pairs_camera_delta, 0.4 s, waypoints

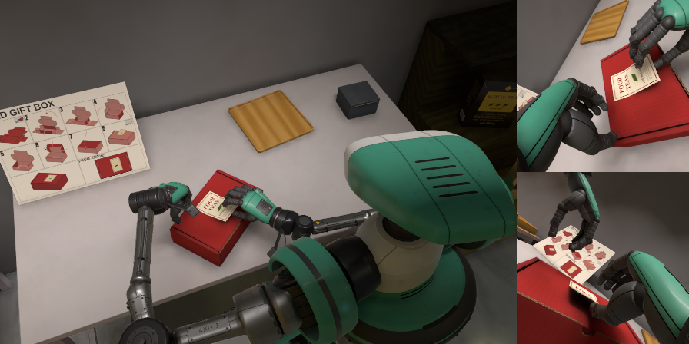R -79 103 1264, -69 7 72, -53 -73 -43, 28, tips 14 24 125, 21 67 126, 4 67 125, -12 67 122, -28 69 109. L -210 111 1210, -1 62 78, -28 75 -60, 36, tips 15 -21 125, 21 -73 126, 4 -72 125, -12 -73 122, -28 -75 109. Base. Camera 1174, 1 -62 -78

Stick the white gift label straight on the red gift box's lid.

R: position x=+6 y=+2 z=-3 grip=+1 thumb thumb_x=+1 thumb_y=-1 thumb_z=-1 index index_x=+0 index_y=+0 index_z=+0 middle middle_x=+0 middle_y=+0 middle_z=+0 ring ring_x=+0 ring_y=+0 ring_z=+0 little little_x=+0 little_y=+0 little_z=+0 | L: position x=+0 y=+0 z=+0 rotation rx=+0.0 ry=+0.0 rz=-0.1 grip=-1 thumb thumb_x=+0 thumb_y=+0 thumb_z=+0 index index_x=+0 index_y=+0 index_z=+0 middle middle_x=+0 middle_y=+0 middle_z=+0 ring ring_x=+0 ring_y=+0 ring_z=+0 little little_x=+0 little_y=+0 little_z=+0 | base forward=+0 left=+0 turn_left=+0.0
